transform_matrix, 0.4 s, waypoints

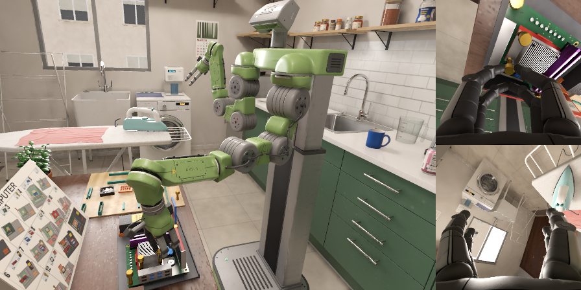R 222 -631 1231, 24 -75 -62, 74 56 -39, 126, tips 18 -74 147, 18 74 147, -18 74 147, -18 -74 147. L 532 367 842, -16 -11 -98, 45 -89 3, 12, tips 19 15 146, 18 -13 147, -18 -6 144, -18 7 144. Base. Camera 583 984 1381, -29 -90 -34, -96 29 4
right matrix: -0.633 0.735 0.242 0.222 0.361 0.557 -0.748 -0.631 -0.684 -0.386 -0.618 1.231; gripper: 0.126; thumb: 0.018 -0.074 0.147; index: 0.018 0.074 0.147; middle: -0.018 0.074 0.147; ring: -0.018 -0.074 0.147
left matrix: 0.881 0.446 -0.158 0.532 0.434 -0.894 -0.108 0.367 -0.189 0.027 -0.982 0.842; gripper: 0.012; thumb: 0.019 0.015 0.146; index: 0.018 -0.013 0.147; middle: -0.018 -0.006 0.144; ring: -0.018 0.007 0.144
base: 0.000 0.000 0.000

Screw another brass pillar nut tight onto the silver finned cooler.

right matrix: -0.633 0.735 0.242 0.222 0.361 0.557 -0.748 -0.631 -0.685 -0.387 -0.618 1.231
left matrix: 0.880 0.446 -0.160 0.532 0.434 -0.894 -0.109 0.366 -0.192 0.026 -0.981 0.840; gripper: 0.000; thumb: 0.019 0.002 0.141; index: 0.017 0.007 0.136; middle: -0.018 0.007 0.138; ring: -0.018 -0.005 0.138
